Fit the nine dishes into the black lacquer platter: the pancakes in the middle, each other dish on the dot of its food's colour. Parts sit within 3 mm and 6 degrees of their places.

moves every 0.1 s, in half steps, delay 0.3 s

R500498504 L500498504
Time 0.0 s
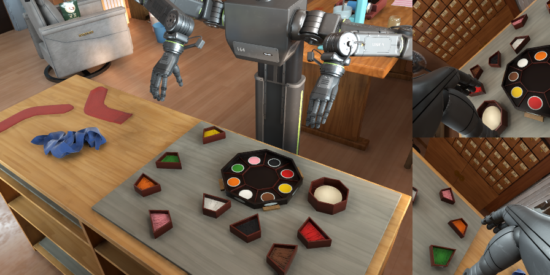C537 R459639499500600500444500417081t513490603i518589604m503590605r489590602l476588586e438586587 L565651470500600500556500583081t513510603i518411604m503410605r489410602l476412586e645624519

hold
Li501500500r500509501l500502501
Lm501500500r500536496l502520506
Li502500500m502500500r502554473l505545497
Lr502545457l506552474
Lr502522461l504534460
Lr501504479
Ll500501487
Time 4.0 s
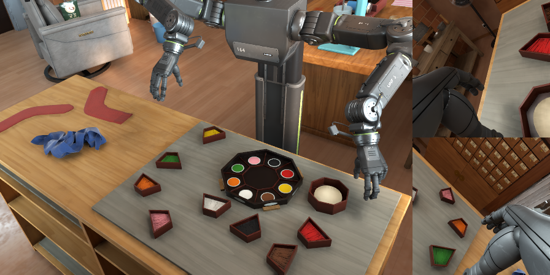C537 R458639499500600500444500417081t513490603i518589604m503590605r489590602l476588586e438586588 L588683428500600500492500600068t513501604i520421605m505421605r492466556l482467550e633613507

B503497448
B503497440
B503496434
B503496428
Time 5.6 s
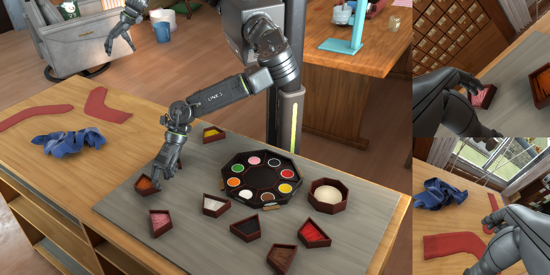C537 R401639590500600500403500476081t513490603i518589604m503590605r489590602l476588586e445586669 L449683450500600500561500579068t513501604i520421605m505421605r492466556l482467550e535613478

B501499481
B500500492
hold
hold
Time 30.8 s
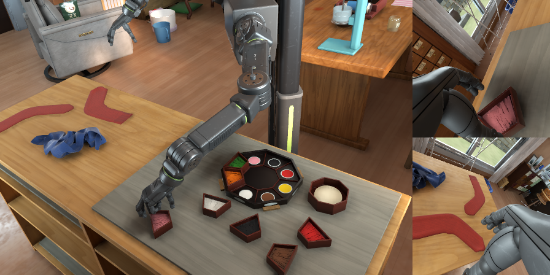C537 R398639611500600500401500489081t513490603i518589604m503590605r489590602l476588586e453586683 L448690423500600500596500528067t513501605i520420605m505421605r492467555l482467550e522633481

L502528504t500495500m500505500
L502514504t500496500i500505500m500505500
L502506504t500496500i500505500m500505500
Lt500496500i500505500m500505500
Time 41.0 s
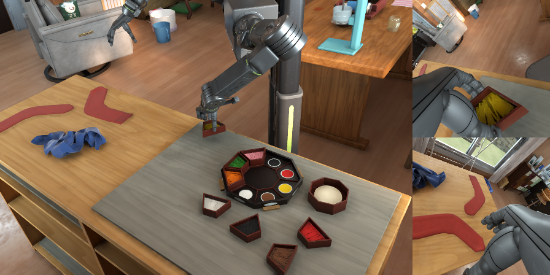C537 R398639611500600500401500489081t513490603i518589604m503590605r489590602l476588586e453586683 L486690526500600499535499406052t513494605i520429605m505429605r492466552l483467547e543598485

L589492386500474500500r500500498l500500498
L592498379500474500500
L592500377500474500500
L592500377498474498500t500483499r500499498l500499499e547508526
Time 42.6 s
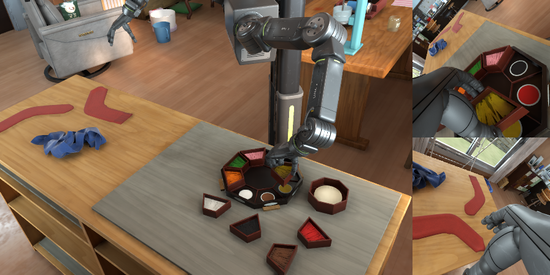C537 R398639610500600500401500489081t513490603i518589604m503590605r489590602l476588586e453586683 L540687454499600501579501439052t513494605i520429605m505429605r492465548l482466543e572602497

hold
hold
L500506502
L498514502498502498500
L498524502
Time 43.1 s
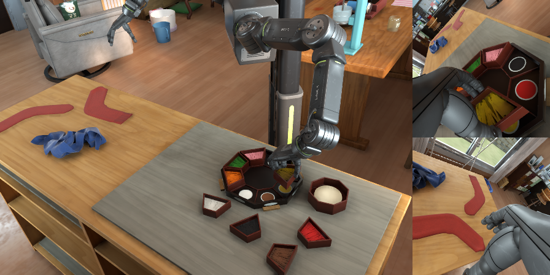C537 R398639611500600500401500489081t513490603i518589604m503590605r489590602l476588586e453586683 L541687453499600500580500440052t513494605i520429605m505429605r492465548l482466543e572603496

L500530502
L502530502
L504524502
L504518500
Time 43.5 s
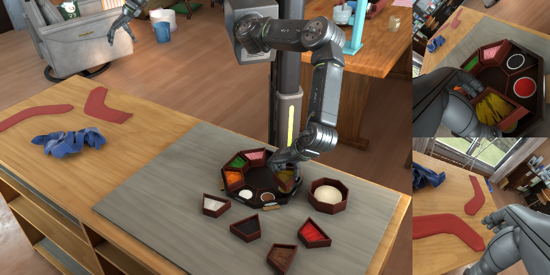C537 R398639611500600500401500489081t513490603i518589604m503590605r489590602l476588586e453586683 L541690453500600499579499439052t513494605i520429605m505429605r492465548l482466543e571604495

L504516500
L504514500
L502514502t500487499i499506500m500506499r500499500l500499500
L502510502t500496500i500502500m500502500
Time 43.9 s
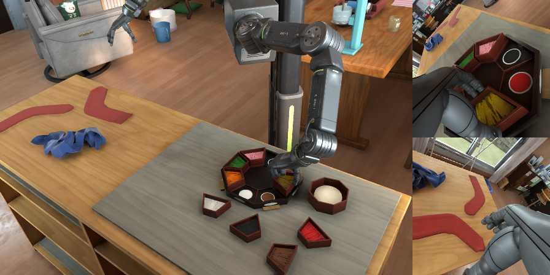C537 R398639611500600500401500489081t513490603i518589604m503590605r489590602l476588586e453586683 L541695452500600499579499439052t513494605i520429605m505429605r492465548l482466543e570607494

L502508502t500501500i500499500m500499500r500501500l500501500
Lt500502500r500501500l500501500
Lt500502500i500499500m500499500
Lt500503500i500498500m500498500
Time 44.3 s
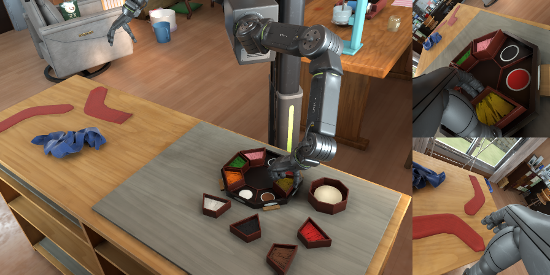C537 R398639611500600500401500489081t513490603i518589604m503590605r489590602l476588586e453586683 L541697452500600499579499439054t513495605i520428605m505428605r492465548l482465543e569608493

Lt500505500i500493500m500493500r500500501l500500501
Ll501500503
Lt500502500r500501505
Li500499500m500499500l501501505
L502492502
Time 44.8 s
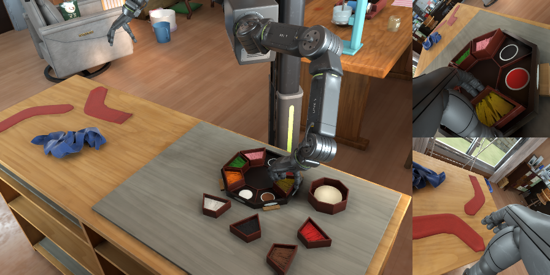C537 R398639611500600500401500489081t513490603i518589604m503590605r489590602l476588586e453586683 L541698452500600499579499439064t513499605i520423605m505423605r492466548l482466544e569609493

L502482502r500500502
L502466502r500500502
L502454500l500500501
L506446490500490500500
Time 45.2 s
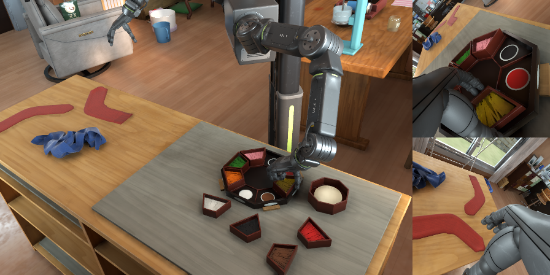C537 R398639611500600500401500489081t513490603i518589604m503590605r489590602l476588586e453586683 L541697452500600499579499439067t513500605i520421605m505421605r492467553l482467549e569609493

L511444473500478500500r500500501
L517452445500458500500
L526464417500438502500
L530476404500428502500
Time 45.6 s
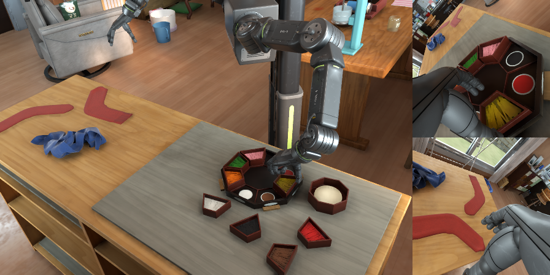C537 R398639611500600500401500489081t513490603i518589604m503590605r489590602l476588586e453586683 L542690451501600499581499441067t513500605i520421605m505421605r492467554l482468550e570604494

L530486406500428502500
L523492429500444500500
L516494453500464500500
L509496480498482500500
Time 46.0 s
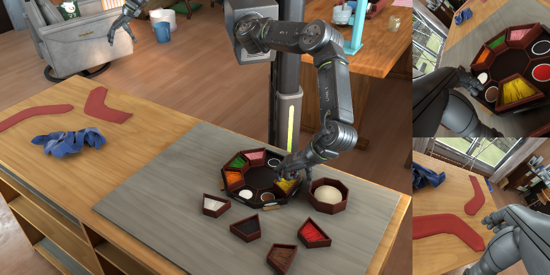C537 R398639610500600500401500489081t513490603i518589604m503590605r489590602l476588586e453586682 L546684437500600500596500473067t513500605i520421605m505421605r492467555l482467550e569605494

hold
hold
hold
B499501499
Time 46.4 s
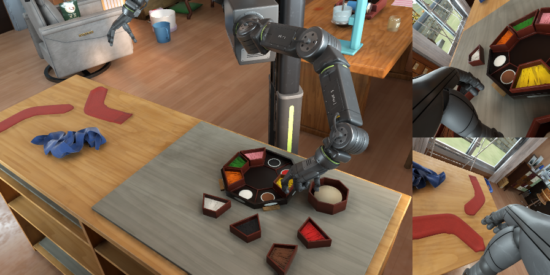C537 R398639611500600500401500489081t513490603i518589604m503590605r489590602l476588586e453586683 L548683429500600500600500495067t513500605i520421605m505421605r492467555l482467550e568609492

B493504494
L502500500 B485509487
L506500500 B475515479
B467521471
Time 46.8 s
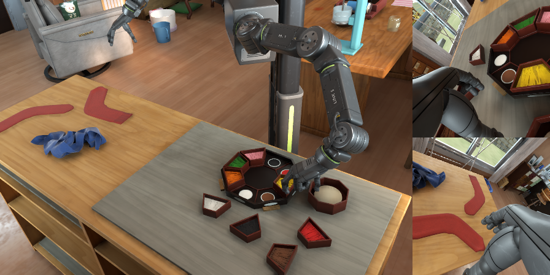C537 R399639611500600500401500490081t513490603i518589604m503590605r489590602l476588586e453586683 L548683429500600500600500495067t513500605i520421605m505421605r492467555l482467550e568609492

B460527464
B454531459
B449534455
B446536452
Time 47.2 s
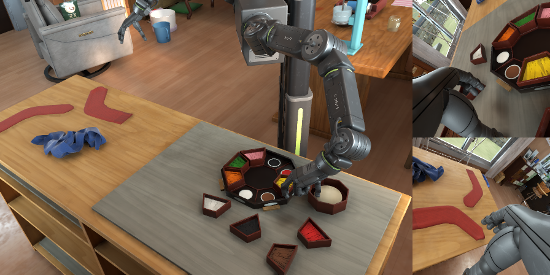C537 R411639615500600500400500497081t513490603i518589604m503590605r489590602l476588586e468586683 L547683423500600500599500488067t513500605i520421605m505421605r492467555l482467550e571609485

B444537450
B444538449
B445538450
B447536452
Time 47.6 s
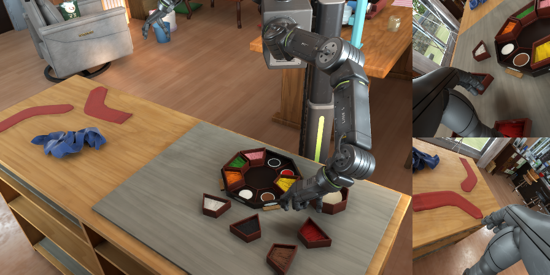C537 R436639619500600500401500510081t513490603i518589604m503590605r489590602l476588586e500586679 L545683410500600500597500474067t513500605i520421605m505421605r492467555l482467550e576609470

B450533456
B455529460
B461525466
B469520472
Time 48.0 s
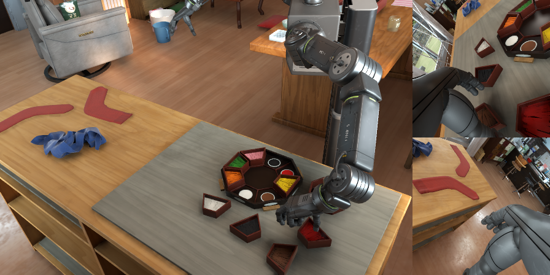C537 R463639620500600500403500525081t513490603i518589604m503590605r489590602l476588586e535586670 L540683398500600500592500460067t513500605i520421605m505421605r492467555l482467550e580609452

B477515480
B486509488
B494504495
hold
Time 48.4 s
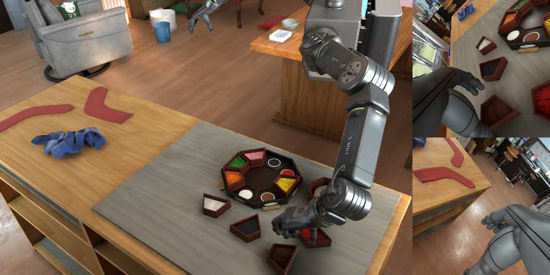C537 R482639619500600500406500534081t513490603i518589604m503590605r489590602l476588586e560586661 L537683390500600500588500452067t513500605i520421605m505421605r492467555l482467550e581609439

hold
hold
hold
hold
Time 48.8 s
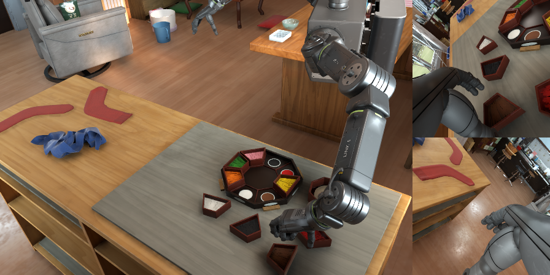C537 R483639619500600500407500535081t513490603i518589604m503590605r489590602l476588586e565586658 L535683389500600500587500450067t513500605i520421605m505421605r492467555l482467550e581609436

hold
hold
hold
hold
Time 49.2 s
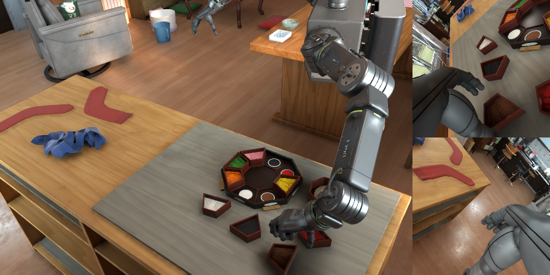C537 R483639618500600500406500535081t513490603i518589604m503590605r489590602l476588586e565586658 L535683389500600500587500450067t513500605i520421605m505421605r492467555l482467550e581609436

hold
hold
L500500502
L496504502
L486514505500502500500
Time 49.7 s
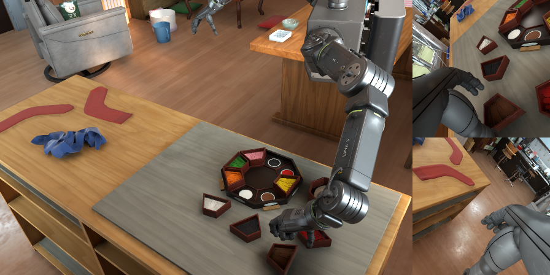C537 R483639619500600500406500535081t513490603i518589604m503590605r489590602l476588586e565586658 L535683389500600500587500450067t513500605i520421605m505421605r492467555l482467550e581609436

L478526505500504500500
L472534505
L472536505500504500500
L480536505
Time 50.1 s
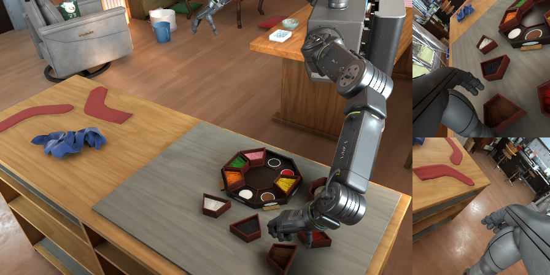C537 R483639619500600500406500535081t513490603i518589604m503590605r489590602l476588586e565586658 L534685389500600500587500450067t513500605i520421605m505421605r492467555l482467550e580610436

L488536505
L496538502
L498540504t500499500i500504500m500503500
L500536502t500497500i500506500m500505500
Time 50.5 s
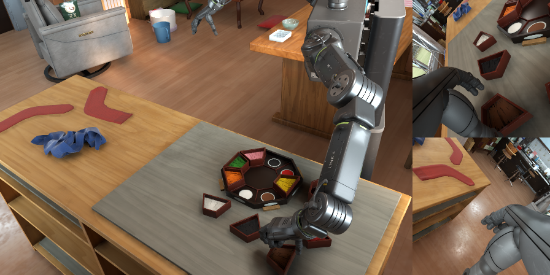C537 R483639619500600500406500535081t513490603i518589604m503590605r489590602l476588586e565586658 L529691390500600500585500448067t513500605i520421605m505421605r492467555l482467550e575615435

L500528502m500505500
Lt500497500i500506500m500505500
Lt500497500i500506500m500505500
L504500502i500506500m500505500
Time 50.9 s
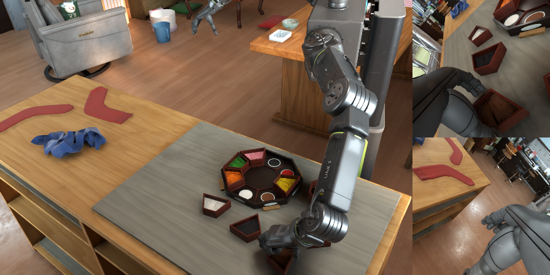C537 R483639619500600500406500535081t513490603i518589604m503590605r489590602l476588586e565586658 L528698390500600500585500448061t513499605i520425605m505424605r492467555l482467550e573620435

Lt500502500i500501500m500505500
Lm500502500
Lt500494500i499503500
Lt500485500i499506500m500504499r500499498l500500498
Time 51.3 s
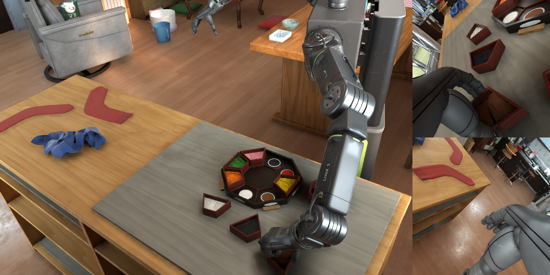C537 R483639619500600500406500535081t513490603i518589604m503590605r489590602l476588586e565586658 L528700390500600500585500448055t513497605i520430605m505429605r492467555l482467550e572621435

L502492502t501480499i499509499m500506498r500500497
L502482502t501483499m500507498l501500498
L504468502t501483499i500510499m500508499r500500498l501499498
L504452502500500502500r500500498
L503440512500504502500r500500498l500500498
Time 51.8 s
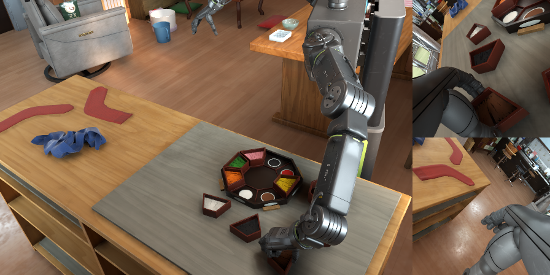C537 R483639619500600500406500535081t513490603i518589604m503590605r489590602l476588586e565586658 L528700390500600500585500448053t513496605i520431605m505430605r492466553l482467548e572621435

L501436528500512502500r499500498l500500498
L501444556500526500500
L502458592500542500500i499509499r500500498l500500498
L502474622500558500500
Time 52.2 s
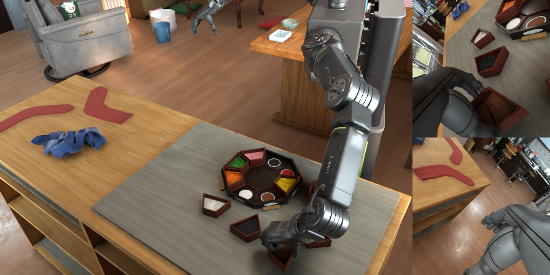C537 R483639619500600500406500535081t513490603i518589604m503590605r489590602l476588586e565586658 L528693390500600500585500448052t513496605i520431605m506431605r492467551l483467546e575616435

L501488646502568500500e529450515
L501498656502572500500r500499499l500499499
L502504660502574500500
L503506650502570502500
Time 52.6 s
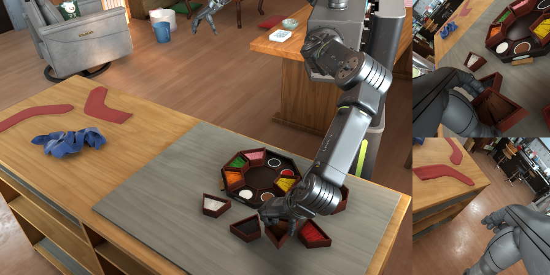C537 R483639619500600500406500535081t513490603i518589604m503590605r489590602l476588586e565586658 L528685404500600499572499430052t513496605i520431605m506431605r492467549l482467544e580604437

L502508632504562500500
L503510602504548500500r499499499l500499500
L503508566504532500500
L504506534
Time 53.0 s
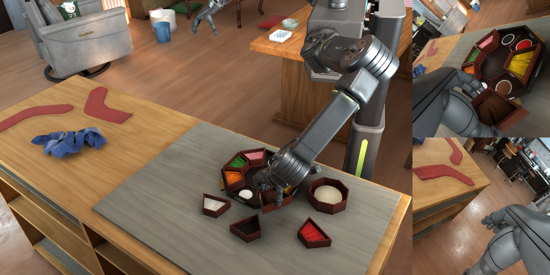C537 R483639619500600500407500535081t513490603i518589604m503590605r489590602l476588586e565586658 L527685430500600499536499407052t513496605i520431605m506431605r492466548l482466543e582597440

L503502514
hold
hold
hold
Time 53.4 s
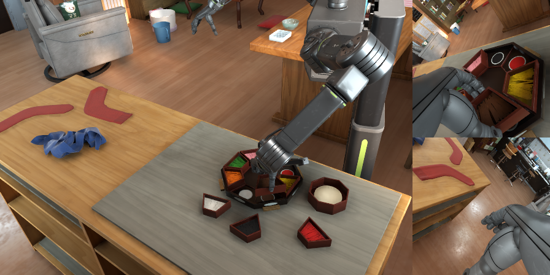C537 R483639619500600500406500535081t513490603i518589604m503590605r489590602l476588586e565586658 L527687444500600500514500401052t513496605i520431605m506431605r491465547l482465543e580595440

L502504504
L502512508498500502500
L502524508
L502530506
L502530502
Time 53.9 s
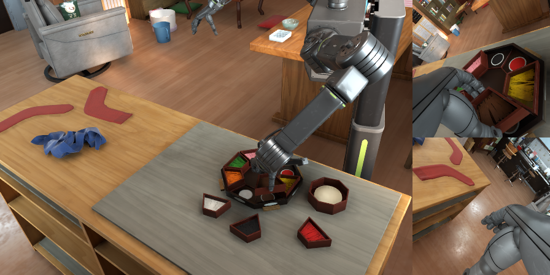C537 R483639619500600500406500535081t513490603i518589604m503590605r489590602l476588586e565586658 L527687445500600501514501401052t513496605i520431605m506431605r491465547l482465543e580596440

L502524500
L504520498e496516494
L504516498e496516494
L504514498
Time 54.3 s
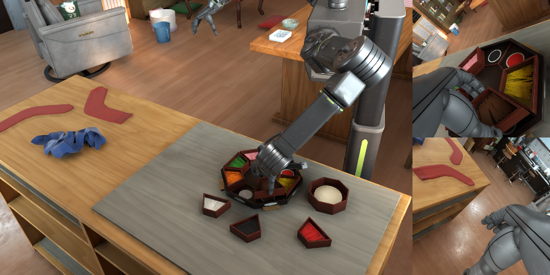C537 R483639619500600500406500535081t513490603i518589604m503590605r489590602l476588586e565586658 L527692446499600500514500401052t513496605i520431605m506431605r491465547l482465543e578598439

L504512500t501487500i499507500m499506499r500499500
L502510502t500496500i500502500m500502500
L502508502t500501500i500499500m500499500r500501500
Lt500501500i500499500r500501500
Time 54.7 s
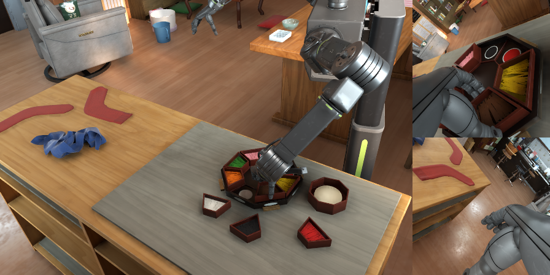C537 R483639619500600500406500535081t513490603i518589604m503590605r489590602l476588586e565586658 L527696445499600500514500401052t513496605i520431605m506431605r491465547l482465543e577600438

Lt500501500i500498500m500498500
Lt500502500i500498500m500497500
Lt500506500i500493500m500493500r500500501l500501501
Lt500505500i500492500m500492500l500501503
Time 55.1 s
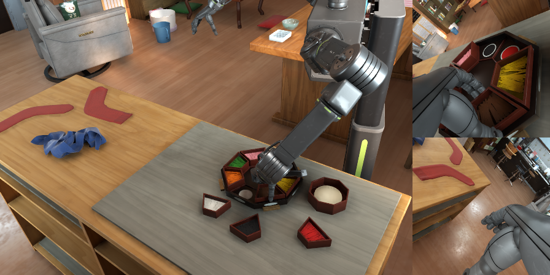C537 R483639619500600500406500535081t513490603i518589604m503590605r489590602l476588586e565586658 L527698445499600500514500401056t513498605i520430605m505429605r491465547l482465543e576601438

Lt500502500r500501505
L502492502t500498500r500501504l501502503
L502484502l501502503
L502470502r500500502
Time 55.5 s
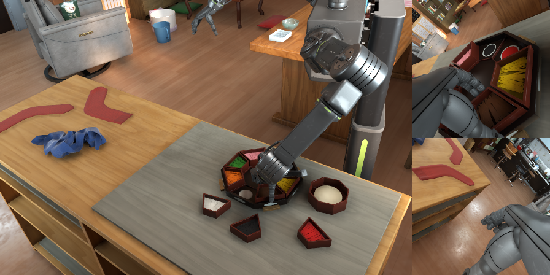C537 R483639619500600500406500535081t513490603i518589604m503590605r489590602l476588586e565586658 L527698445499600500514500401068t513503605i520422605m506422606r491466548l481466545e576601438

L502458500r500500502
L498448492500498500500l500500501
L491446480500494500500r500500502
L480454457500488500500
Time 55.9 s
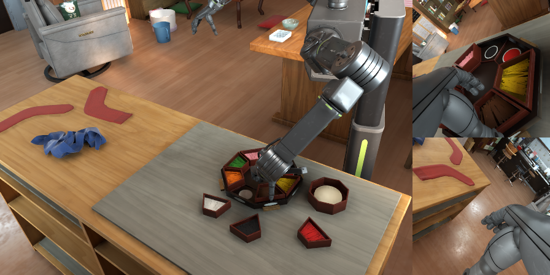C537 R483639619500600500406500535081t513490603i518589604m503590605r489590602l476588586e565586658 L527695445499600500514500401068t513500605i520421605m506420605r492467553l482468548e577600438

L465470430500482500500l500499501
L451488404500474500500e467538488
L443502389500470500500
L443512391500470500500
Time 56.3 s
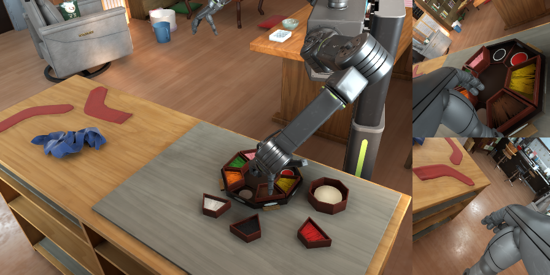C537 R483639619500600500406500535081t513490603i518589604m503590605r489590602l476588586e565586658 L525686440499600500518500402067t513500605i520421605m506420605r492467555l482468549e579596440

L449516402500474500500
L463518428498480500500
L478514455498488500500
L491510478
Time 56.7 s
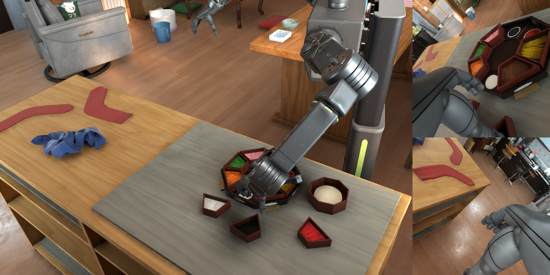C537 R483639618500600500406500535081t513490603i518589604m503590605r489590602l476588586e565586658 L515687421500600501534501406067t513500605i520421605m505420605r492467555l482467550e572604437

hold
L502500500498498500500
hold
hold
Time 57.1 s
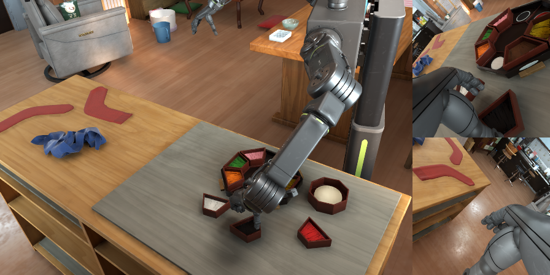C537 R483639619500600500406500535081t513490603i518589604m503590605r489590602l476588586e565586658 L511689413500600501541500409068t513500605i520421605m505420605r492467555l482467550e564611437

L502500500
L500512500
L500528500
L500542500
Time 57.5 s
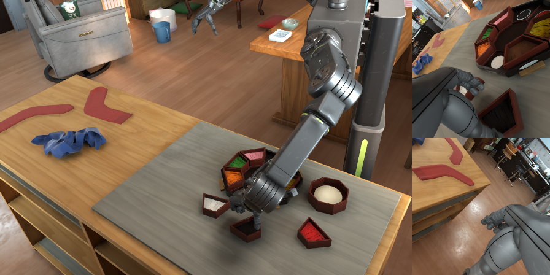C537 R483639619500600500406500535081t513490603i518589604m503590605r489590602l476588586e565586658 L511689413500600500542500409068t513500605i520421605m505420605r492467555l482467550e564611437

L502546500t500498500i500503500m500502500
L502540502t500496500i500505500m500505500
L502528502498500502500i500505500
L502516502t500496500i500505500m500505500
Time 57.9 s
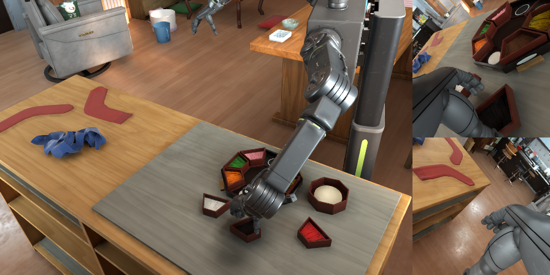C537 R483639619500600500406500535081t513490603i518589604m503590605r489590602l476588586e565586658 L511695413500600500542500409067t513500605i520421605m505420605r492467555l482467550e562613437

Lt500496500i500505500m500505500
Li500505500m500505500
Lt499500500i500501500m500505500
Lt500498500i500501500m500501500
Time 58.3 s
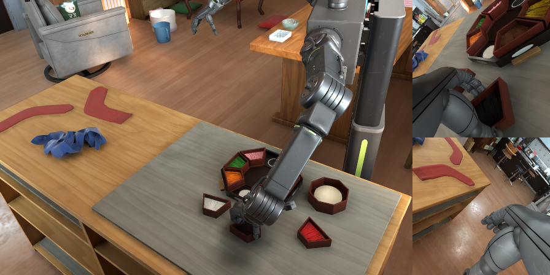C537 R483639619500600500406500535081t513490603i518589604m503590605r489590602l476588586e565586658 L511700413500600500542500409057t513496605i520427605m505426605r492467555l482467550e559616437

L502496500t500490500i499504500m500503499r500499499l501500499
L502488500t501483499i499508500m500506499r500500497l501500498
L502476502t501482499m500507499
L502458502i499510499m500509498r500500498l501500498
L504444506502502500500t501483498r500500498l500500498
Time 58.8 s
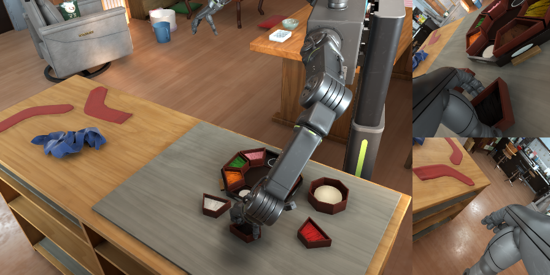C537 R483639619500600500406500535081t513490603i518589604m503590605r489590602l476588586e565586658 L510700413500600499542500409054t513495605i520429605m505429605r492466554l482467549e559616437

L511438516502508500500r500500498
L516440533500514500500r500500498l500500498e540462500
L527452561500526500500
L538466590500540500500m499508499r500500498l500499498
